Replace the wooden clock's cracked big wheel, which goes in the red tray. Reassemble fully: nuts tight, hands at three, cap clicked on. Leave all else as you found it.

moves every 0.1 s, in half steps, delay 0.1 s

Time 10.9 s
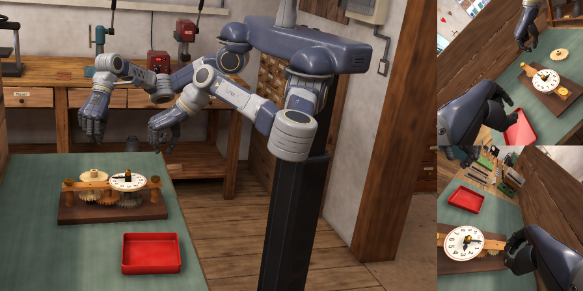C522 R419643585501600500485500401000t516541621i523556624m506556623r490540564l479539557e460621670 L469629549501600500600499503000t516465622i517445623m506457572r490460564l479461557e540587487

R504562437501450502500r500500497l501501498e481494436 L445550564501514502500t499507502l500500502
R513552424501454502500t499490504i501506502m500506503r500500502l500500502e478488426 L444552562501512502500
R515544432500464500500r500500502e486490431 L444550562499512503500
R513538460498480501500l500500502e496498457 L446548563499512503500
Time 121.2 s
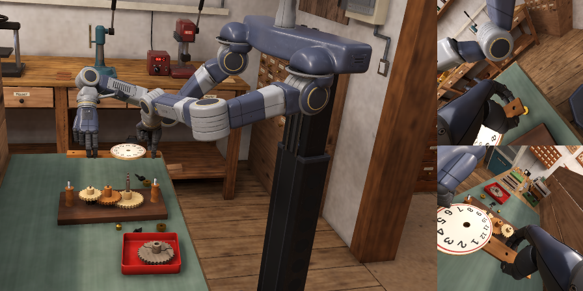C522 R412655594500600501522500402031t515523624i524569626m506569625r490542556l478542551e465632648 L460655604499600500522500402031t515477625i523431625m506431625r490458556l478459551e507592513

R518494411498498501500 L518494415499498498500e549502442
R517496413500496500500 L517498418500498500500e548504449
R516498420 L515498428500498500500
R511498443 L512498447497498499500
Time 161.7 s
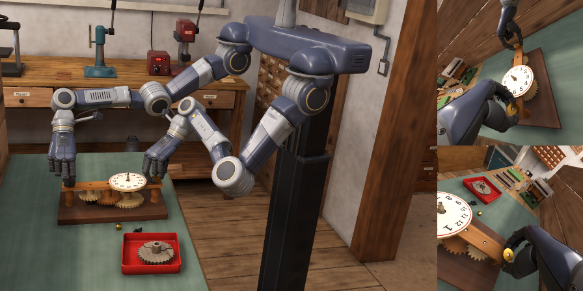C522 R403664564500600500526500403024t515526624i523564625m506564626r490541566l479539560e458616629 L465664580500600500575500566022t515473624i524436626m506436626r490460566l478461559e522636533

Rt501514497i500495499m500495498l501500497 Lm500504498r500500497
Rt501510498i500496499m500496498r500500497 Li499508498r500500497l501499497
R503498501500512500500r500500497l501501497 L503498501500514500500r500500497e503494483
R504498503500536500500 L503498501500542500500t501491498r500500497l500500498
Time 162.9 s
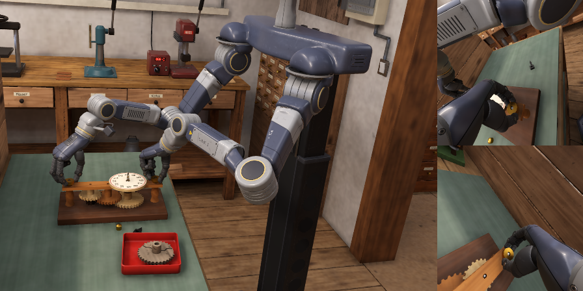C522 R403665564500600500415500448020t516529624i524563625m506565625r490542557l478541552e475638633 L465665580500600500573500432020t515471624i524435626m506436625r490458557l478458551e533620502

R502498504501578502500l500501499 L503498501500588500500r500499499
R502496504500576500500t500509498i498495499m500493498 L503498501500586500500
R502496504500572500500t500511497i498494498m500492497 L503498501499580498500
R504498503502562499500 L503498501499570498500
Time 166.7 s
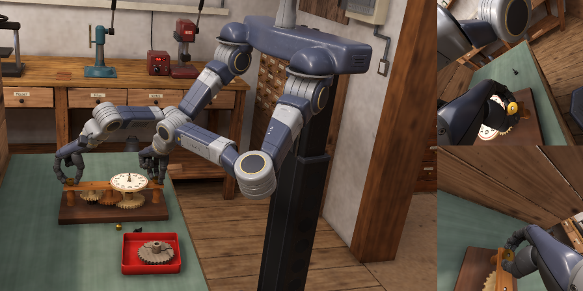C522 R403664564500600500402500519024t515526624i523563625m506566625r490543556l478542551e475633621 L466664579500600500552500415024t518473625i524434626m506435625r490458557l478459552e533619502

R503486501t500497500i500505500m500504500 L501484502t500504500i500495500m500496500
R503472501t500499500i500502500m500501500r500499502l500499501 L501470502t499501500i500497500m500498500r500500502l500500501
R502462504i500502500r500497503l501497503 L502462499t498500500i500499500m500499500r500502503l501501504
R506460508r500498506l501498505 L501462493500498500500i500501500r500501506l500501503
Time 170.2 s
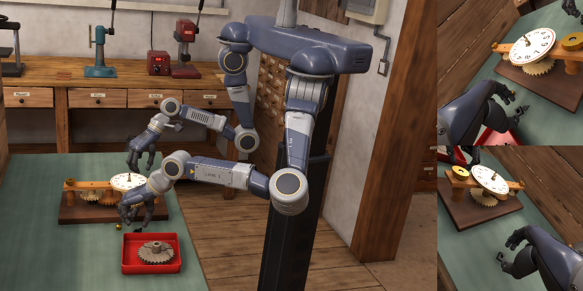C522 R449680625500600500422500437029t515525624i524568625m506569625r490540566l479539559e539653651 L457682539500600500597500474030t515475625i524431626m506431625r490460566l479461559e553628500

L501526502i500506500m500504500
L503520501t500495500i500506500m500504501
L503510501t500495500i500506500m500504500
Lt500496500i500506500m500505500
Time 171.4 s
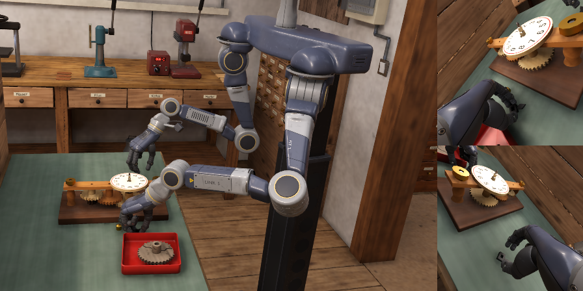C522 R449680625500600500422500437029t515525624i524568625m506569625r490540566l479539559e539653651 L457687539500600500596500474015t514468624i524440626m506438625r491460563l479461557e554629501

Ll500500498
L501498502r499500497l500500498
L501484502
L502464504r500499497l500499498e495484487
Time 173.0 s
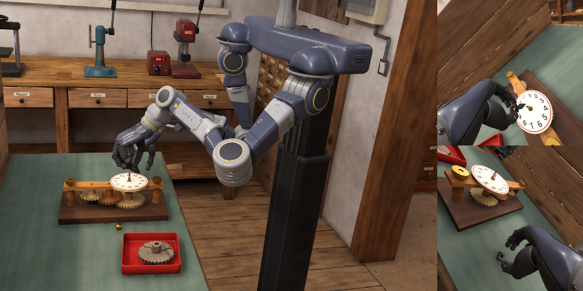C522 R448680625500600500422500437029t515525624i524568625m506569625r490540566l479539559e539654651 L445650572501600500598499520015t515468624i524440626m506438625r490457556l478458551e516616514

L496500522
L503500505499498503500
hold
hold
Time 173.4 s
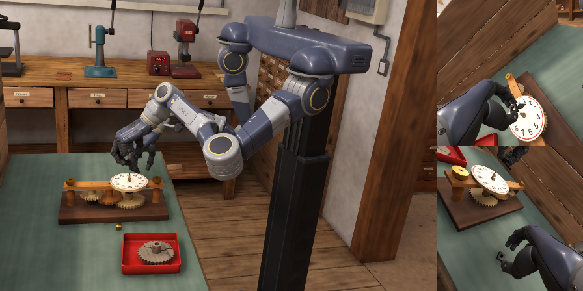C522 R448680625500600500422500437029t515525624i524568625m506569625r490540566l479539559e539654651 L444650575500600500597501524015t515468624i524440626m506438625r490457556l478458551e513616517

hold
hold
hold
L503500501
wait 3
R500508500 L506508499500490500500
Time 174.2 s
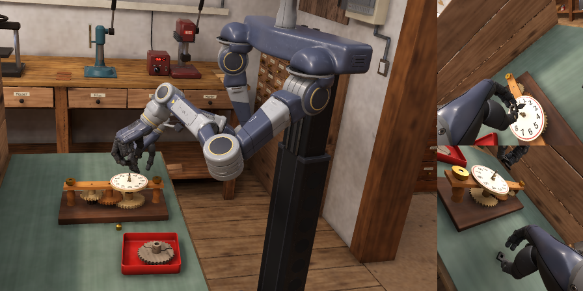C522 R448680625500600500422500437029t515525624i524568625m506569625r490540566l479539559e539654651 L444650575500600500597500524015t515468624i524440626m506438625r490457556l478458551e513616517

R500516500 L509518496502482499500
R502524499 L507522496500486500500
R502528499t500504500i500498501m500495500 L504524500
R503526501t500505500i500497501 L503526501500500500500
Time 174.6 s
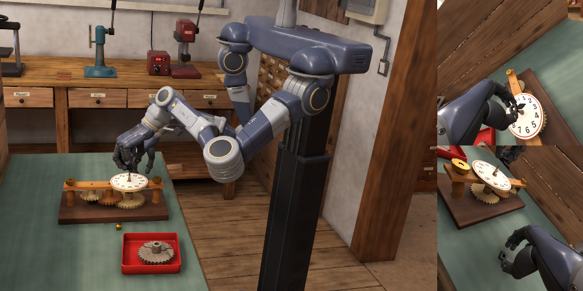C522 R448685625500600500422500437028t515525624i524568625m506568626r490540566l479539559e541653651 L445655574500600500595500533015t515468624i524440626m506438625r490457556l478458551e514619519

R503520501i500496500m500495500 L503526501
R502512499t500504500i500494500m500494500 L502526499e506506499
Rt500504500i500494500m500495500 L503526501e505504497
Ri500495500m500494500 L502524499
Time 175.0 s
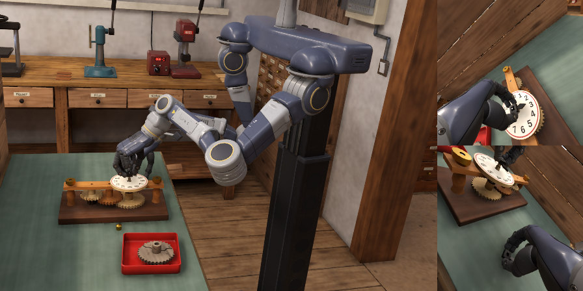C522 R448687625500600500422500437017t515529625i524562626m506561626r490540566l479539559e541653651 L445661574500600500595500532015t515468624i524440626m506438625r490457556l478458551e516620519

Rt500500499i500493500m500499500 L502520499t501491498i499505498m500504498
R503502501t500505499i500497499m500498499 L502512499t500497499i500502499m500501499
Rt501510497i499497498m500496498r500500498l500501498 L503504501500502500500t500501500i500499500m500499500
Rt502515496i499496497m500494497r500500497l501500497 L503500501t500502500i500497500m500498500
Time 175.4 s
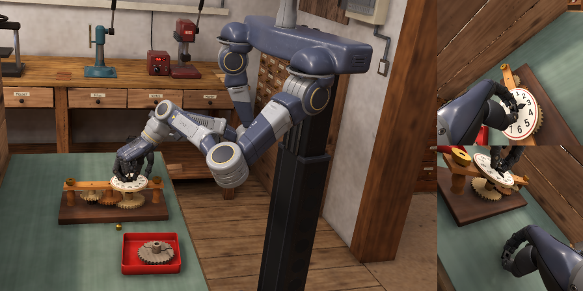C522 R448687625500600500422499437016t515529624i524560626m506560626r490540566l479539559e541653651 L445664574500600500595500532016t515470624i524440626m506437625r490457556l478458551e517622519

Rt502513496i499495498l501500497 L503496501t500503500i500496500m500496500
Rt501512497i499494498r500500497l501501498 L501482502t500504500i500495500m500495500
Rr500500497l501500498 L500464500t500502500i500495500m500498500r500502504l501502502
Rr500500497l500500498 L502450499i500497500l500501503
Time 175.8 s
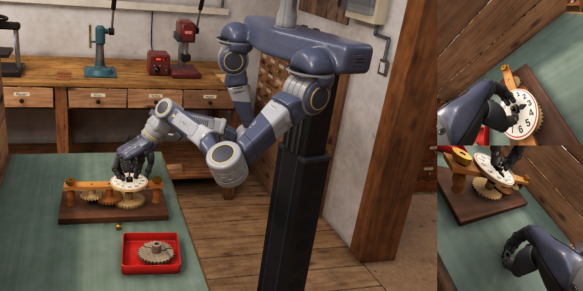C522 R448687625500600500422500437015t515531624i524560625m507560625r490540562l479540556e542653651 L445660574500600500595500531025t515473624i524434626m506433625r490458556l478458552e516620519

R502498499 L502446490500506500500r500502507l501502505
R502484499r500500497l500500498 L501462444500534500500i499500500l500501504e536480442
R501464497 L498488394500562500500r500500504e581484403
R502438481500490500500r500501497l500501498 L499506382500572500500i500501500r500500502l500500502e594488410
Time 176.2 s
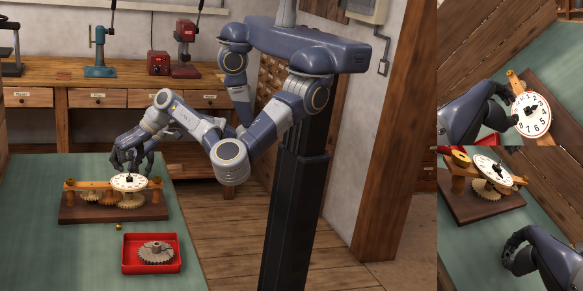C522 R448684625500600500422500437015t515531624i524560625m507560625r491540559l479540553e540653651 L445653563501600500600499508025t515473624i524433626m506433625r490459563l478460557e523616507

R501418466500480500500 L501518399501566502500r500500502e577492439
R498408456500472500500 L497544423501546502500r500500502l500500502e558506469
R498408452500468500500r499501499l500501499 L497572445500528500500e540522491
R497412445500466500500 L499590471l501500501e529534508
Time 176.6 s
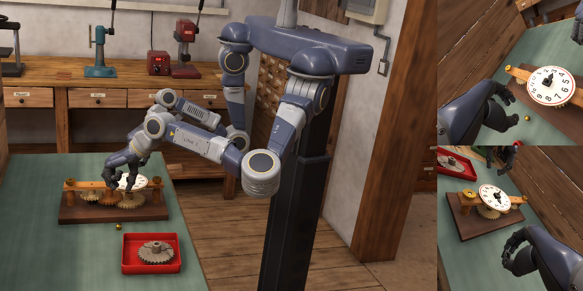C522 R448665616499600500435500424015t515531624i524560625m507560625r490541557l479541552e525656652 L444662545500600500596500472025t515473624i524434626m506433625r490459566l478460559e537618499

R499422436499462498500 L502596490500504500500e518540518
R499438427499454498500t502512497r500502499 L502576499l501501501e511532517
R498456420500446500500 L503550501e506520513
R497472414500442500500 L504524503e501508506
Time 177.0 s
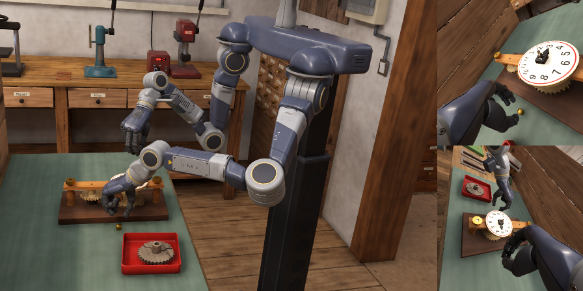C522 R447652600500600501465500406014t515531624i524560625m507560625r490543556l478541551e502654650 L444678544500600500595500470025t515473624i524434626m506433625r490459566l479461560e539624502

R497486410499440498500
R497494410499440498500
R497498414498444501500
R499500431498456501500
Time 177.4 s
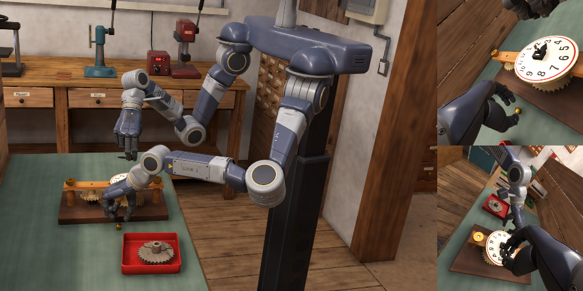C522 R446650580500600501509501400014t516531624i524560625m507560625r490543556l478541551e485647644 L444680544500600500595500470025t515473624i524434626m506434625r490459566l479461560e539624502

R500500455498472501500
R502498481498486501500 L503498501
R501498497
hold
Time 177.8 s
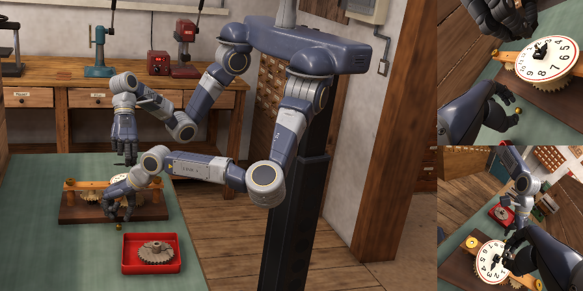C522 R446650574500600501523501403014t516531624i524560625m507560625r490543556l478541551e480644641 L444680543500600500595500470025t515473624i524434626m506434625r490459566l479461560e540624502

R501500502
hold
hold
Lt500501500i500498500m500501500
Lt500509502i499488502m499508496
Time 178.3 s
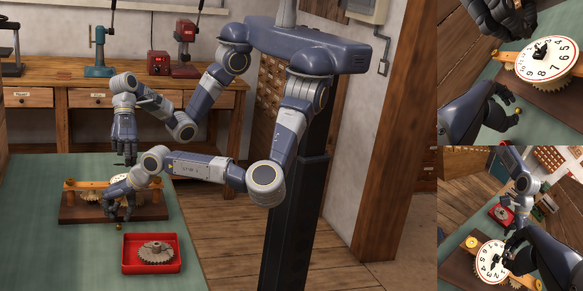C522 R446650574500600500522501403014t516531624i524560625m507560625r490543556l478541551e481644641 L444680544500600500595500470025t515473624i524433626m506434625r490459566l479461560e540624502

Lt500523502i497474502m499518478
Lt500532499i495467499m499520463
Lt500529497i495474496m499511460
Lm501504474
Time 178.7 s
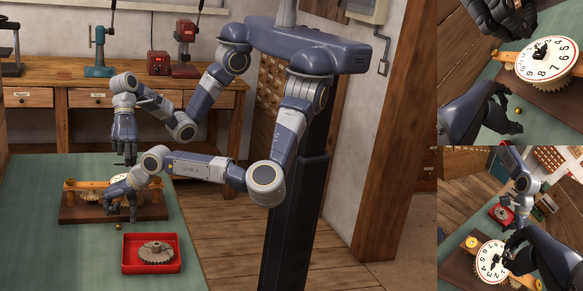C522 R446650574500600500522500403014t516531624i524560625m507560625r490543556l478541551e481644641 L444680544500600500595500470062t515504625i520399626m505455588r490459566l479461560e540624502

Lt500508498i495495498m501502490
Lm501501495
hold
R501500502 Lt500491501i499506501
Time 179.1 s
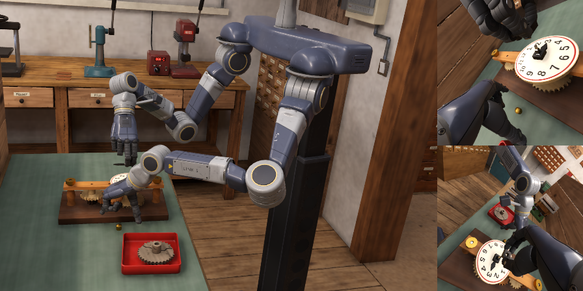C522 R446650574500600500522501403014t516531624i524560625m507560625r490543556l478541551e481644641 L444680544500600500595500470072t515512623i515395624m506456575r490459566l479461560e540624502

R501510502500496500500 Lt500484501i500511501
R503520501497494499500t500513496m499494497 Lt500485501i500512501
R503526501 Lt500488500i500513500
R503526501500498500500 Lt500487500i500513500
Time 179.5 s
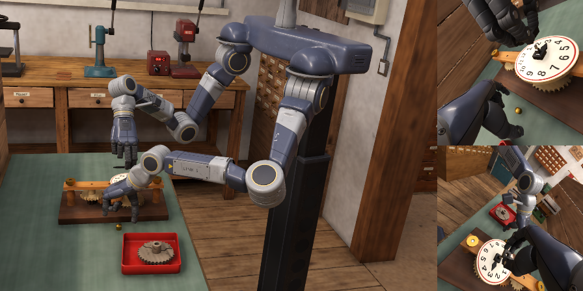C522 R446654574500600499525499403014t515531624i524560625m506560625r490543556l478541551e482645641 L444680544500600500595500470048t515495624i515409625m506456574r490459566l479461560e540624502

R501526502 Lt500486500i500512500
R501526502 Lt500488500i500512500
R503526501 Lt500490500i500512500
R503520501t501509498i499496499m500495498 Lt500492500i500512500
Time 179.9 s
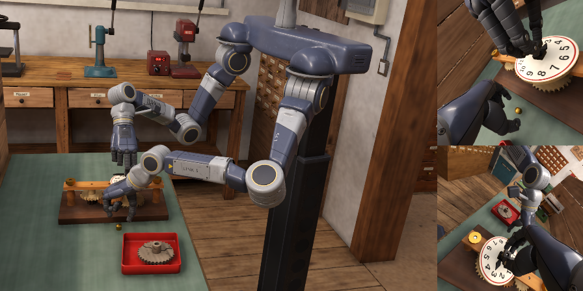C522 R446660574500600500526500403014t515531624i524560625m506560625r490543556l478541551e485646642 L444680544500600500595500470024t515480625i515425625m506456574r490459566l479461560e540624502

R501510502t500503500i500499500m500499500 Lt500493500i500505500
R501504502500502500500t500499500i500501500m500501500 L501500502t500497500i500505500
Rt500498500i500502500m500502500 L500508500t500500499i500502500
R503496501t500497500i500504500m500504500 L501516497t501496499i501507499m500500499r500500499l500499499
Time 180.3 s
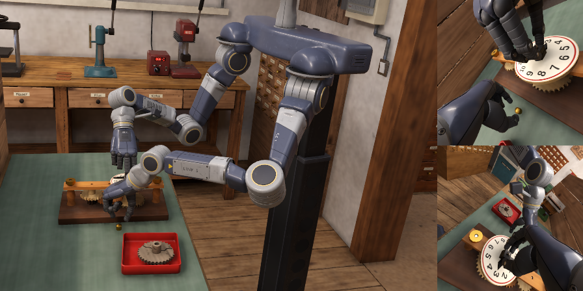C522 R446661574500600500525500403018t515529625i524562625m506561625r490543556l478541551e485647643 L444680543500600500595500470015t515474624i515433625m507456574r490459566l479461560e539625502

R503482501t500496500i500505500m500505500 L502524499t500501500i500501500m499500500r500501500
R501466502m500505500r500499502l501498502 L503528501t500496500i500503499m500500499r500500499l500500499
R501458502t500489500i500511500m500512500r500498506l500498505 L501526502t500498500i500502500m500500501r500500501l500500501
R496460515500508500500t501486500i500515500m500516500r500499504l500498505 L503520501t500496500i500503500
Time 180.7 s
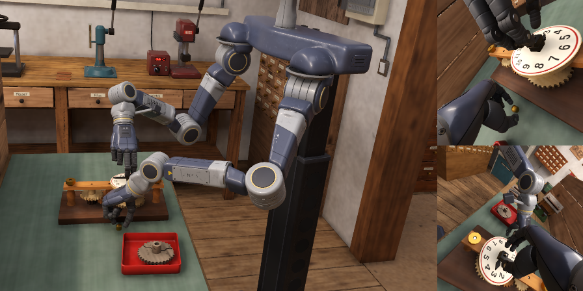C522 R445655574500600500525500403030t514523625i524569625m506569625r490542558l479540553e483645642 L444686543500600500595500470010t515471624i516436625m506456574r490460565l479461559e540627504

R474476564500534500500i500513500r500499503 L503510501t500497501
R452492609500558500500r500498504 Lt500497500i500503500
R450502619500562500500t500498500l501500502 Lt500496500i500503500
R456504607500556500500 Lt500495500i500504501
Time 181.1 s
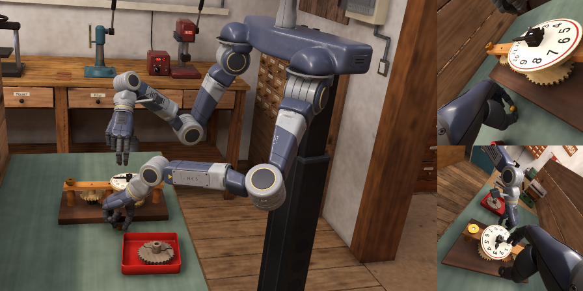C522 R437653593500600499490499401055t515512625i524581625m506582625r490539564l478539557e488649648 L444687543500600500595500470006t515468624i516439625m506456575r490460566l479461560e540628504

R459508597500552500500r500500502 Lt500499500i499500500
R459514592502550499500l500500502 Lt500496498i500504498m500500499r500500499l500500499
R460518590503548501500r500501501 Lt501491496i502509496m500500497r500500497l500500497
R465520582503542501500 Lt501488496i502511496l501500497
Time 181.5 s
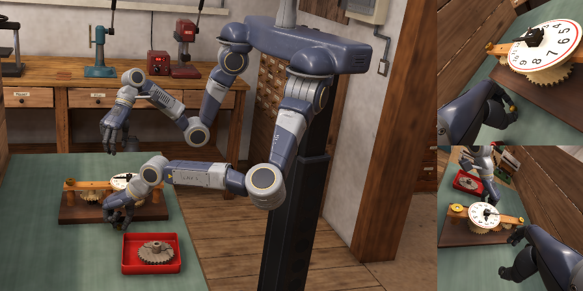C522 R428656613500600500453500411055t515512625i524581625m506582625r490540566l479539559e495652652 L444687543500600500595500470004t515467624i516441625m506456574r490460565l478461559e540627504

R475516562500532500500 Lt501489497m500500497r500500497
R486510538500520500500 Lm500500497r500500497l501499498
R495504516501510502500 Lm500500497r500500497l501500498
L502496499m500500497r500500497l500500498
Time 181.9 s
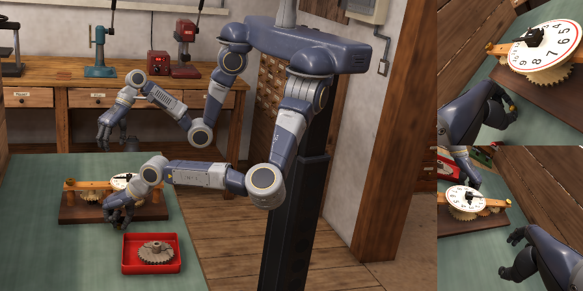C522 R424658623500600499439500421055t515512625i524581625m506582625r490540566l479539560e498653653 L444687543500600500595500470003t515466624i516441625m506456570r490460562l479460556e540627504

L502484499m500500497r500500497l500500498
L503466501
L503446501m500500497r500499497l500499498
L503430501e493470481
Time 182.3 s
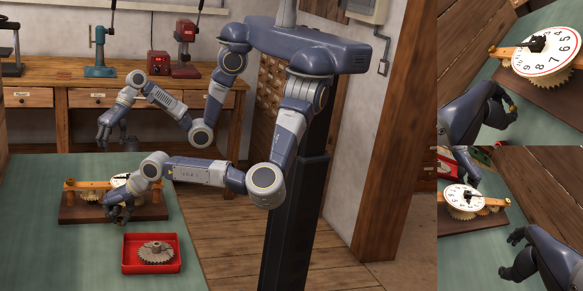C522 R424658622500600500439500421055t515512625i524581625m506582625r490540566l479539560e498653653 L444681543500600500595500470003t515466624i516441625m507456566r490460559l479460553e540626503

L503422501m500500497l500499498e489464479
L501422502e487466482
L501422506m500499498r499499499e486468485
R501498502 L504424516e481468489
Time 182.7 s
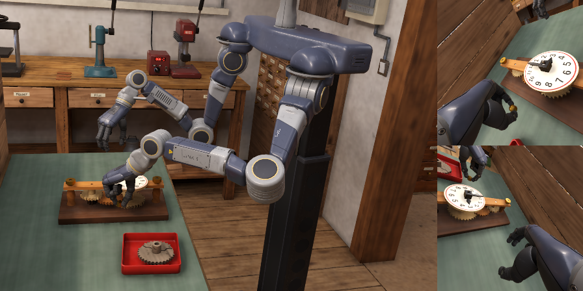C522 R424658622500600500439500421055t515512625i524581625m506582625r490540566l479539560e498652653 L444664544500600500595500470003t515466624i516441625m507456563r490459557l478459552e538618499

L505430536500498500500e474474497
L505442555500494500500r500498499l500499499e467478505
L506460575500490500500e457486517
L506478589500490500500e451494527
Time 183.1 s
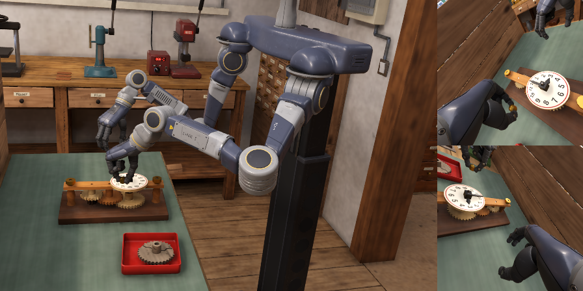C522 R424658622500600500439500421055t515512625i524581625m506582625r490540566l479539560e498652653 L445652555500600500597500474003t515466624i516441625m507455563r490457556l478458551e531613500

L507492595500490500500e450500534
L508498588500490500500
L507500563500492500500
L505498540
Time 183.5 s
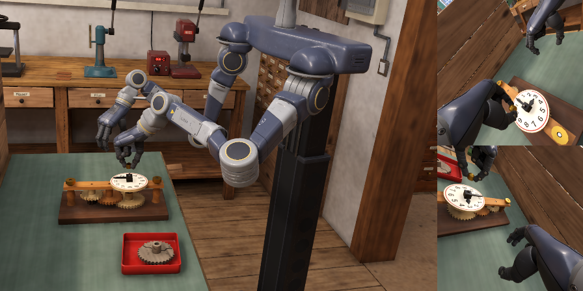C522 R423658623500600500439500421055t515512625i524581625m506582625r490540566l479539560e498652653 L446651572500600500598500481003t515466624i516441625m507455563r490457556l478458551e521614507

L505498518
hold
hold
hold
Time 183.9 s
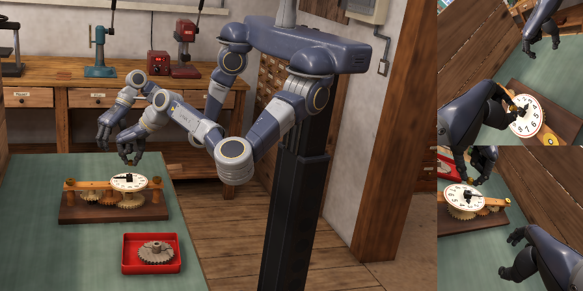C522 R424658623500600500439500421055t515512625i524581625m506582625r490540566l479539560e498653653 L446651575500600500598500481003t515466624i516441625m507455563r490457556l478458551e520614509

L500510500t502489497i502511497
L499522498i502511496
L501526497t502488497i502512496
L502524499500498500500i501513495
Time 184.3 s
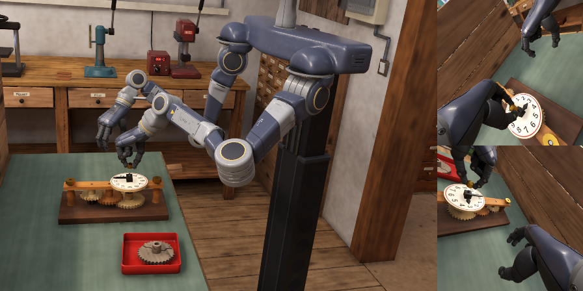C522 R424658623500600500439500421055t515512625i524581625m506582625r490540566l479539560e498653653 L446655575500600500598500481003t516466624i517441625m507455563r490457556l478458551e521616509

L502520499
L503514501t501490497i501509497
L502508499500502500500t500497499i501503499
Lt500501500i501499500e500494496
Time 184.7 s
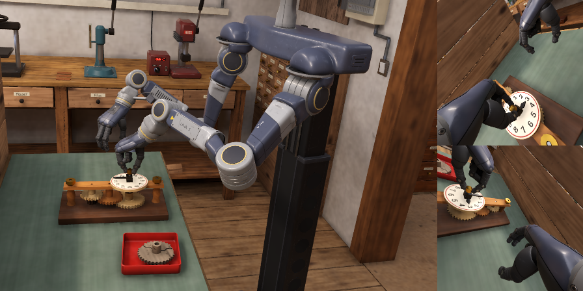C522 R424658623500600500439500421055t515512625i524581625m506582625r490540566l479539560e498653653 L445658574500600500598500481004t516466624i516441625m507455563r490457556l478458551e522618510

Lt500502500i500498500
L503496501t500503500i500497500
L503490501t500503500
L503482501t500495500i500502501m500502511r500503510l501503509
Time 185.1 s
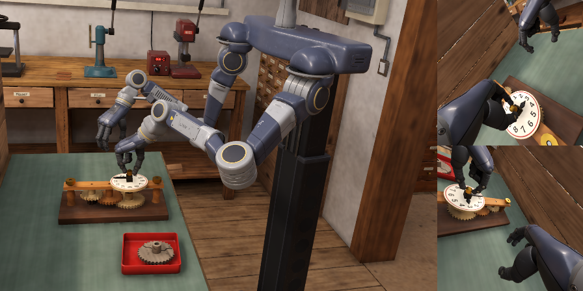C522 R424658623500600500439500421055t515512625i524581625m506582625r490540566l479539560e498652653 L445657574501600500598500481008t515470624i516438625m507455563r490457556l478458551e521617509

L503478501
L503478501i500504500
L503486501t500495500i500506500r500500503
Lt499496500i500506500
